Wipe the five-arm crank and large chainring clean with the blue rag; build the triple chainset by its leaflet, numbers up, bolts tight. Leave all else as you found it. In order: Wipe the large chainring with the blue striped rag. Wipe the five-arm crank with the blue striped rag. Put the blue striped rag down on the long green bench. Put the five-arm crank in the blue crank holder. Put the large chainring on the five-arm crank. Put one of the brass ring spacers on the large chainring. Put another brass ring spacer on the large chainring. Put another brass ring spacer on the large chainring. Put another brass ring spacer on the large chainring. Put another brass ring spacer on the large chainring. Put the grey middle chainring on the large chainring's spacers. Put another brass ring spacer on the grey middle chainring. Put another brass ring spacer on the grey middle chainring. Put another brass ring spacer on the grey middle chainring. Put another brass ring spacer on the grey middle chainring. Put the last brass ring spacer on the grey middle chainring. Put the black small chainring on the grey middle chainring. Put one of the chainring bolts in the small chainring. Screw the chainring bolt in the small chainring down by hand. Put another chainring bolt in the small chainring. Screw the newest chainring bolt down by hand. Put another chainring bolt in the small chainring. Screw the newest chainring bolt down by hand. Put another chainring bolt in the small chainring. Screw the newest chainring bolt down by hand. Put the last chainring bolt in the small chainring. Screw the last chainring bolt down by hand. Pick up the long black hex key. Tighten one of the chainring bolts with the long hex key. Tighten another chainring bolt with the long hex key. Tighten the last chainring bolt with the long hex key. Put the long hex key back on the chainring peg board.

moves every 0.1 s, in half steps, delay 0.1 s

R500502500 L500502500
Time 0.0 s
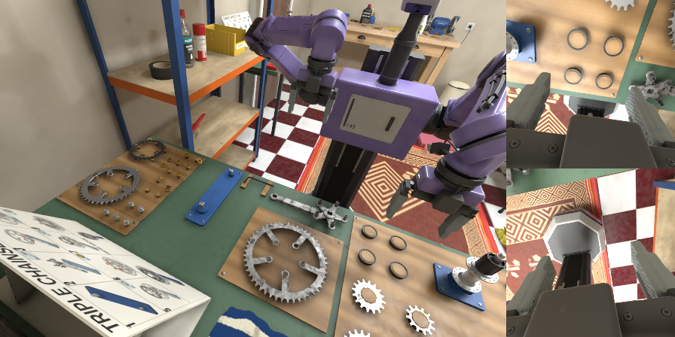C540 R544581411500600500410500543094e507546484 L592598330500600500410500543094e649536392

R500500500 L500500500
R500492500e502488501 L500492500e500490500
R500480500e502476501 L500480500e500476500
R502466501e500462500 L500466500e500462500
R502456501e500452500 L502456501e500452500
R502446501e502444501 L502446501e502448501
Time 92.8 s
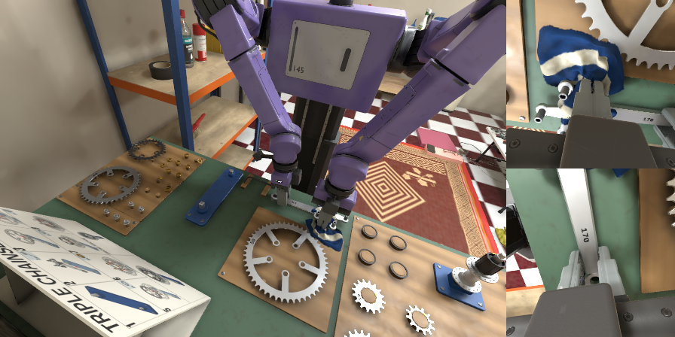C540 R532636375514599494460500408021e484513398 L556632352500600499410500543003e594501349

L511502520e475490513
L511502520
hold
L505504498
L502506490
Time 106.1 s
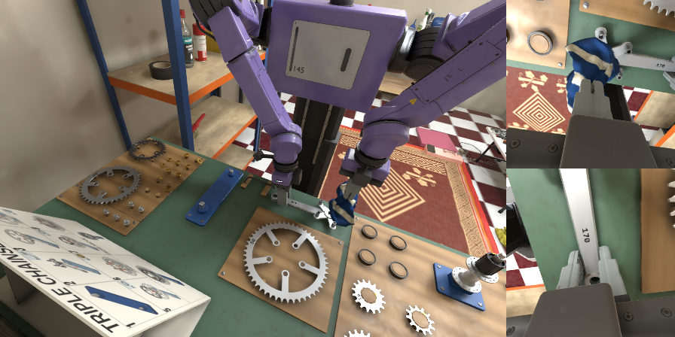C540 R532636376514599494461500408021e483514398 L568611359505599510410500543003e619490353

L479582515e399538483
L497576523e402528495
L508566532497500503500e404520507
L516544539e416504519
L518526540e426494525
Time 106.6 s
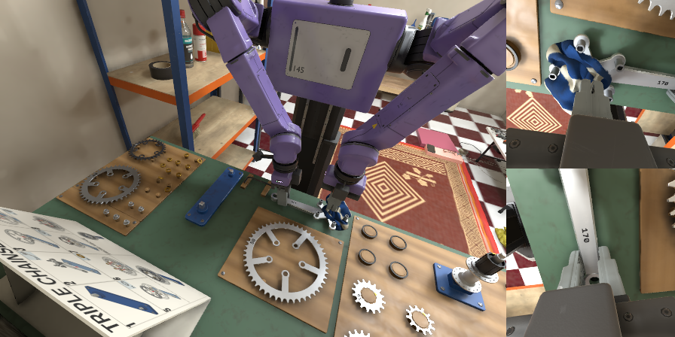C540 R532636375514599494461500408021e483514398 L563627364504600508410500543003e601498349

L516516533e436492527
L513516521
L511514511
L507510505
hold
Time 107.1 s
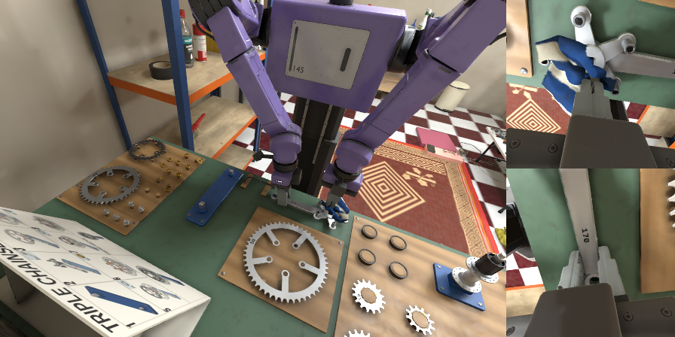C540 R532636376514599494461500408021e483514398 L566630370503600507410500543003e590497353

hold
hold
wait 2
L508508508
L511508515
L511508515
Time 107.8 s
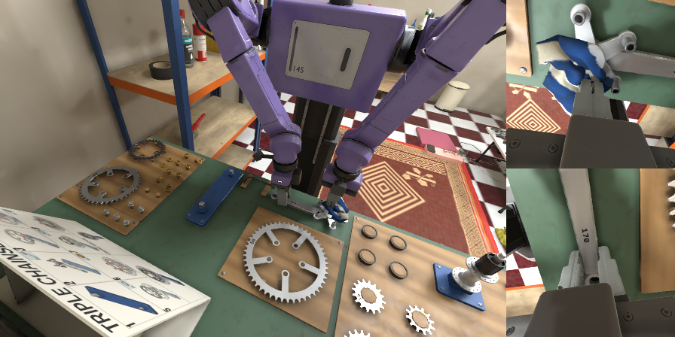C540 R532636376514599494461500408021e483514398 L566631371503600507410500543003e589496354

L508506508
L501506492
L497506481
L498506480
L499506487
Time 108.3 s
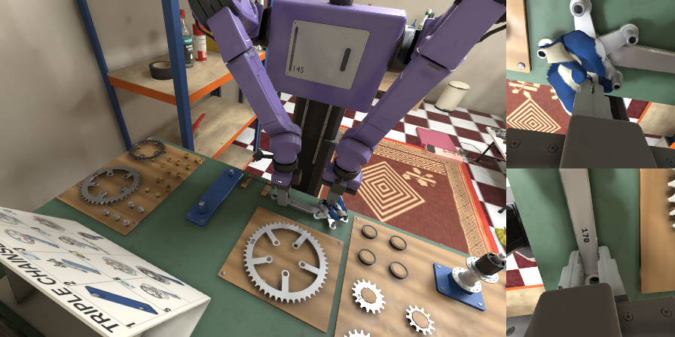C540 R532636376514599494461500408021e483514398 L566631372503600507410500543003e588496355

L506506502
L509506515
L511506515
L509506508
L501506492
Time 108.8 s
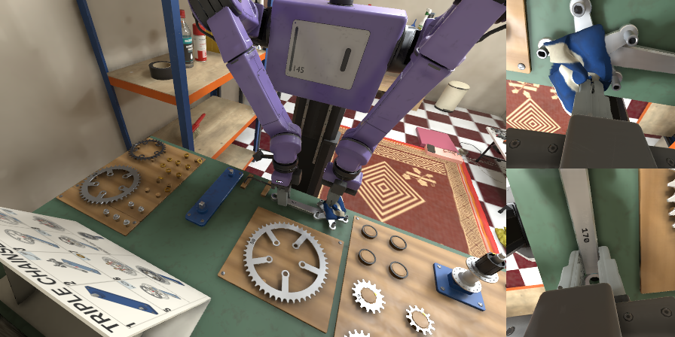C540 R532636375514599494461500408021e483514398 L566631372503600507410500543003e587496355

L498506480
L498506480
L500506489
L505506504
L509506515
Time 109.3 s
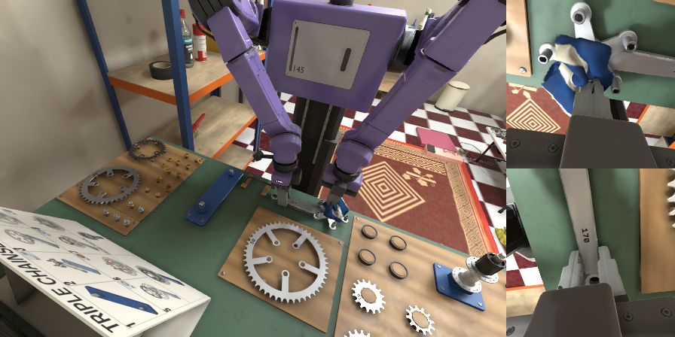C540 R532636375514599494461500408021e483514398 L566631371503600508410500543003e589497354

L511506515
L508506508
L501506492
L498506480
L498504480
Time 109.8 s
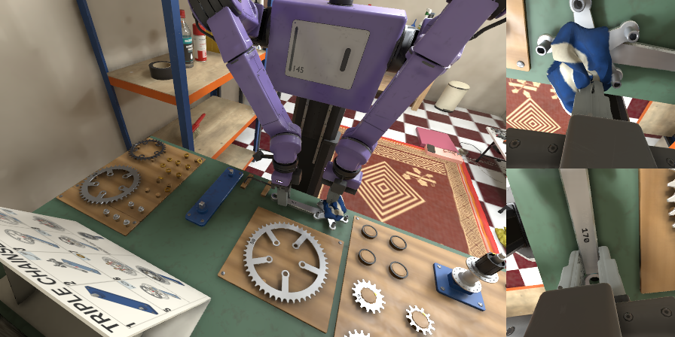C540 R532636375514599494461500408021e483514398 L566631372503600507410500543003e585496356

L501504487
L505506504
L509506515
L511506515
L509506508
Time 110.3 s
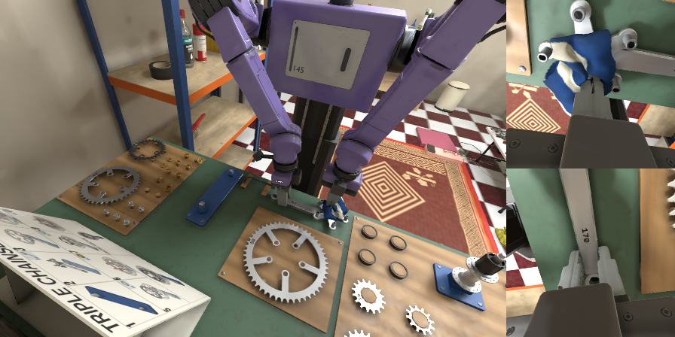C540 R532636375514599494461500408021e483514398 L566631371503600507410500543003e587496355

L501506492
L497506481
L497506481
hold
L502506496
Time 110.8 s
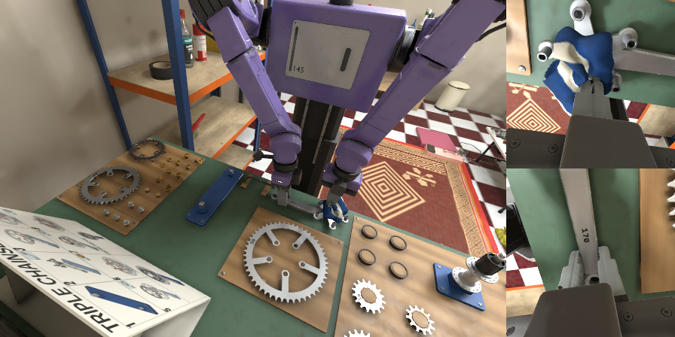C540 R532636375514599494461500408021e483514398 L566631371503600507410500543003e587496355

L504502500
L504486502
L505464498
L507438490
L513420479503500499500
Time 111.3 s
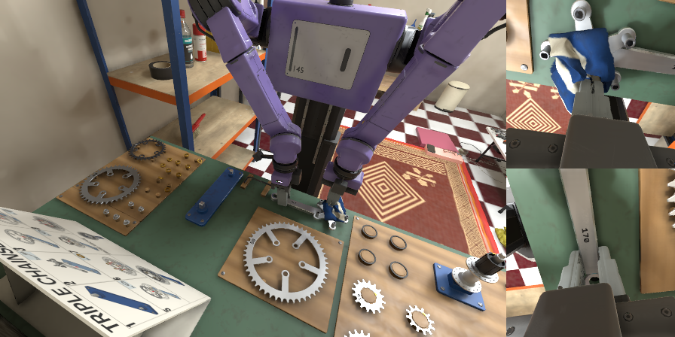C540 R532636375514599494461500408021e483514398 L566628371503600507409500543003e590494355

L521410461e631464499
L530408445505500498500
L532416440505500498500
L529432447505500498500
L517458464
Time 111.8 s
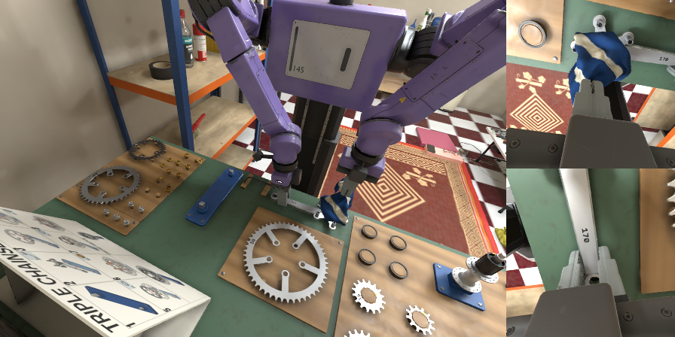C540 R532636375514599494461500408021e482514398 L570610363504599509409500542003e619487356

L510482481
hold
hold
hold
hold
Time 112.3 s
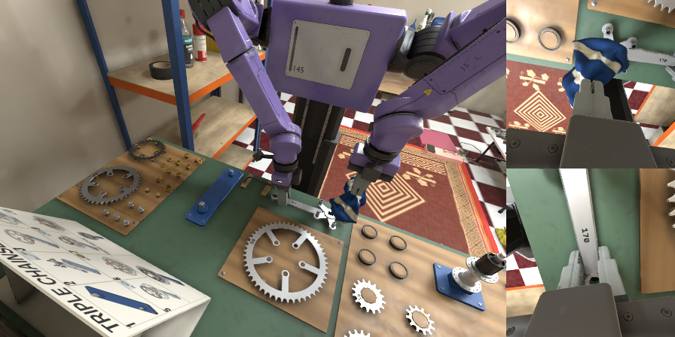C540 R532636375514599494461500408021e483514398 L572604359505599511410500543003e627486358

hold
hold
hold
hold
R503502499500500500515 L486498477
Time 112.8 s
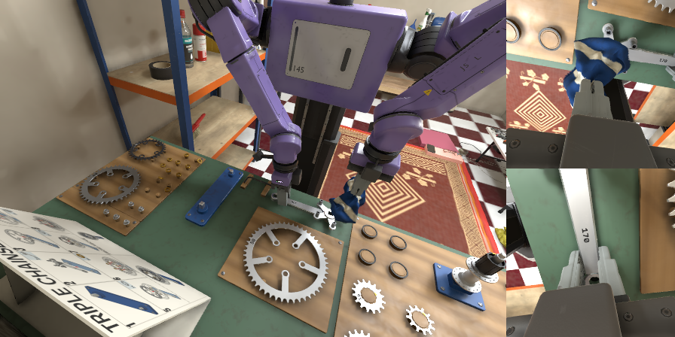C540 R532636375514599494461500408021e483514398 L572604359505599511409500542003e626486358

L465494455497500501500e462506488
L442488427495500502500e451514481
R500500496 L426486412494500504500e442518478
R500480496501500503500 L417488399494500504500e430522475
R504456495503500508500 L409492396492500503500e420526474
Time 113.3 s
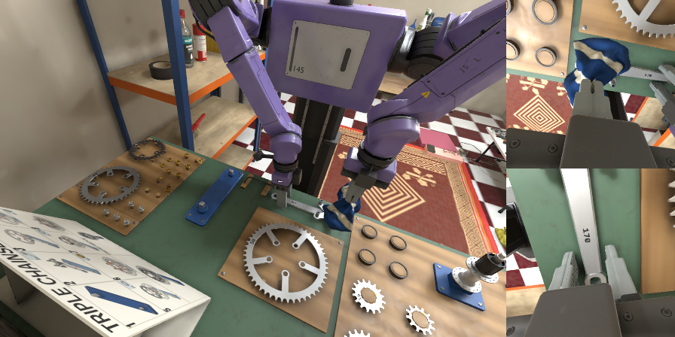C540 R532636376514599494461500408036e483514398 L564602349504600509409500543003e623489355

R520438489504500510500 L406496395492500503500
R543434481505500513534 L405498397491500505500
R572450470507500514500e535486495 L408498400491500505500
R591472460507500514500e555508484 L414500405491500505500
R593490459505500513500e561522480 L427500417493500506500
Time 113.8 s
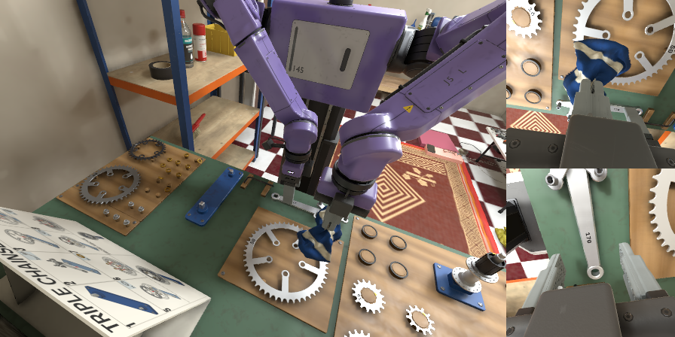C540 R537624373507600497461500408070e487508399 L543601327502600504409500542003e608497349

R580498465504500510500 L442502432494500504500
R551500478 L463500458
R526500489501500503500 L482502481
hold
L501502498
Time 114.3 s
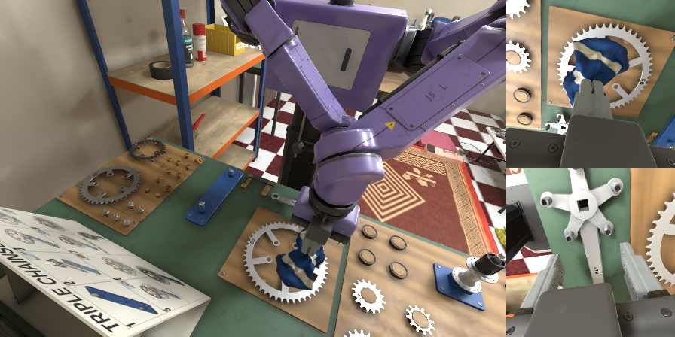C540 R552622367500600500461500408070e499513395 L531600314500600501409500542003e598504347

hold
hold
hold
R501504498
hold
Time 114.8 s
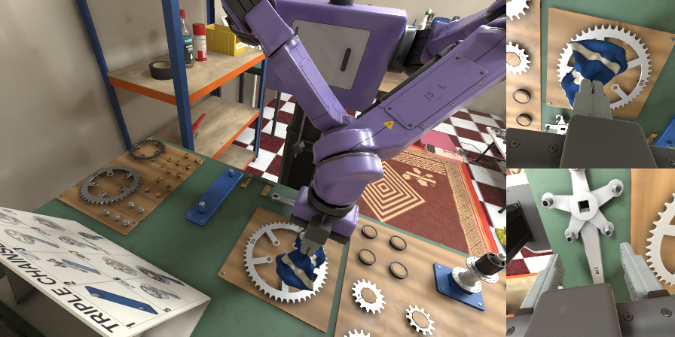C540 R552622367500600500461500408070e499513395 L531600314500600500409500542003e598504347

hold
hold
hold
hold
hold
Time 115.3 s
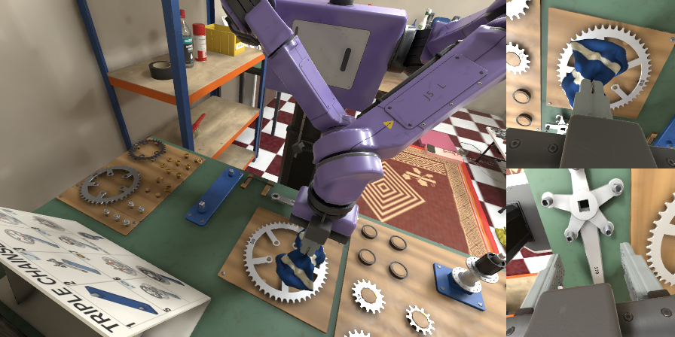C540 R552622367500600500461500408070e499513395 L531600314500600500409500542003e598504347

hold
hold
R488528502499500502470e466514499 L482502466489500506500
R477552508499502502500e458530495 L460502431477500512500
R475568509e461538494 L436504390464500517500
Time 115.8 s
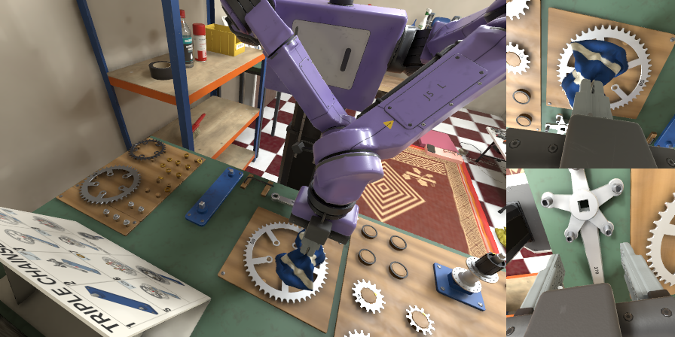C540 R551623367500600500461500408069e499513395 L531600313500600499409500542003e598504347

R481564505e469536496 L423504369456500521500
R491552501e471536496 L415506357451500523500
R498540499e475528498 L417514358450502525500
R503526499e476516501 L427548380458502521500
R501514498500500500460 L444588407468502515500
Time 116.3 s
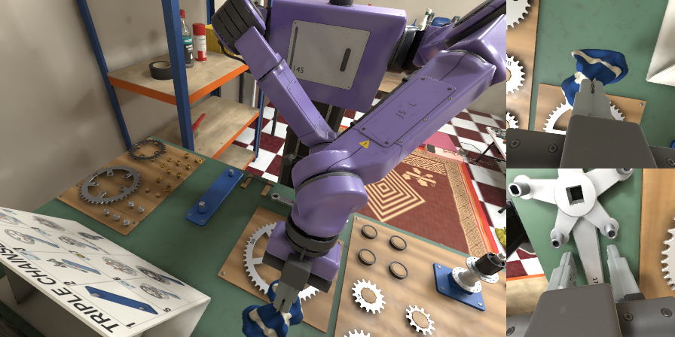C540 R547635369500600500460500408040e495524393 L515601286486594470409500542003e587514346

L467622445481500509500
R502502496 L485634474
L497622492
L500600500
L502562501
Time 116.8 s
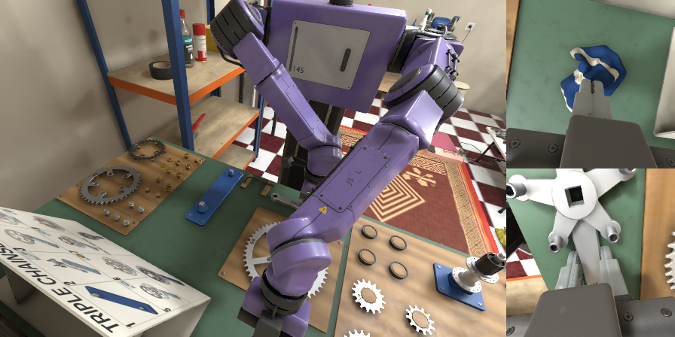C540 R547637369500600500460500408025e494525393 L507624274480588457410500543003e576541349

R503498499 L504532502499500502540
R503480499 L504510500499500502540
R501458498500504500500 L504504502500500500540
R494432498500520500500 L504502502500500500518
R482418501500540500500 L503496503500500500493
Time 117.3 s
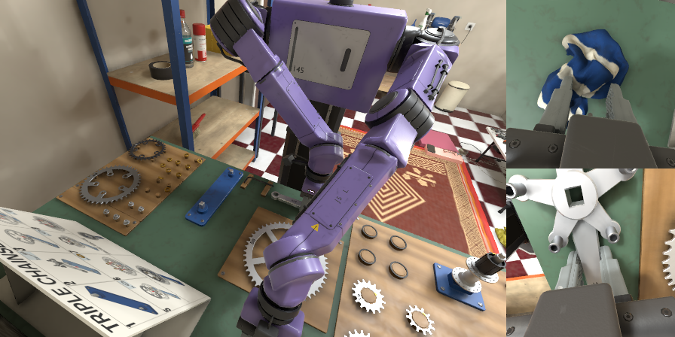C540 R547634369500600500459500409025e494523394 L507632274479588457410499543043e574551353

R455430505500556500500e445420531 L505472509
R427452508500562500500e432430536 L509442519
R406478512502566501500e423446539 L515416541509500495500e523368471
R397492513502566501500 L517408568517500490500
R394498514502566501500 L512428605525500487500
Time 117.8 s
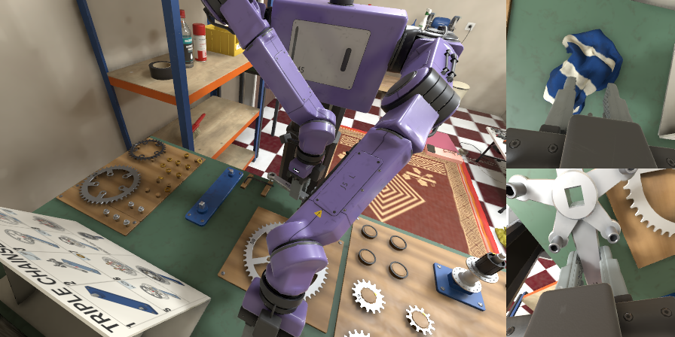C540 R536621370500600500429500430025e486509399 L507624277479588457410500543036e577537349

R394500514500566500500 L504456634527500488500
R396500514500566500500e433464545 L500484654530500487500
R394500514500566500500e434470548 L495494659530500487500e481448524
R394500514499566502500e436474549 L495498659530500485500
R394502514499566502500 L495500659530500485500
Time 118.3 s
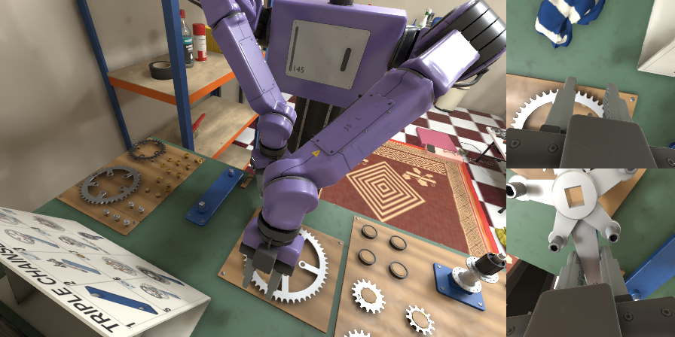C540 R513621373500600500404500473025e475501406 L508614304488596474410500543036e580515350

R397500513499566502500 L498510653530500487500
R397500513500564500500 L499522641529500488500
R399500513500564500500 L499546600524500489500
R402504511500560500500e445494546 L500562556522500490500
R423514508501546503500e453506534 L502556520
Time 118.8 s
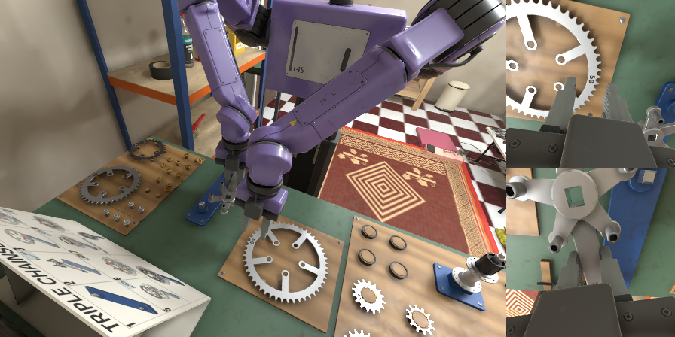C540 R490621377500600500402500522025e466497414 L507616334497600494410500543036e576511353

R446524505501530503500e461516520
R472522503e473514512
Re480508511
hold
hold
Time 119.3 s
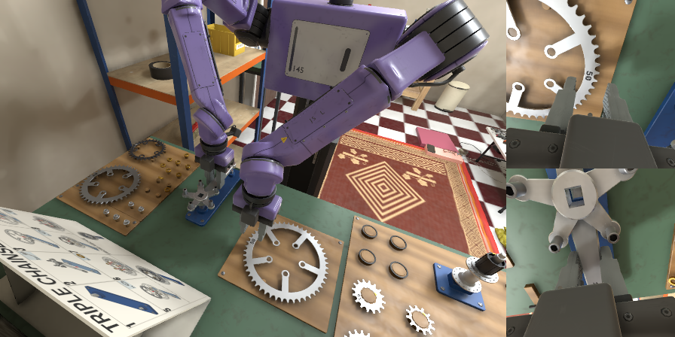C540 R479624378500600501410500543025e462498417 L506623337500600500409500542036e574517353

hold
hold
R503502497498500499500
R503504497
R503508497
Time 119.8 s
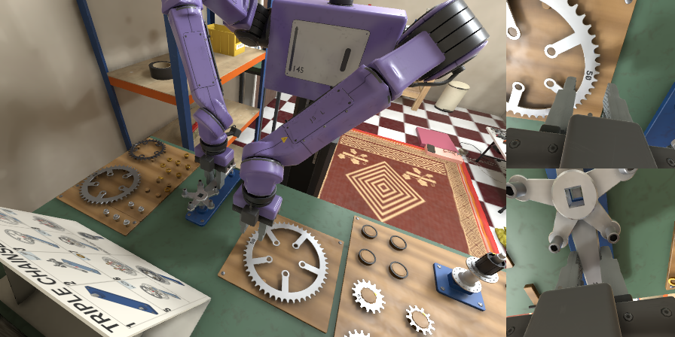C540 R479624378500600501410500543025e462498417 L506623337500600500409500542036e574517352

R501512498497500501500
R501514498
R503514499
R503514499
R502514501
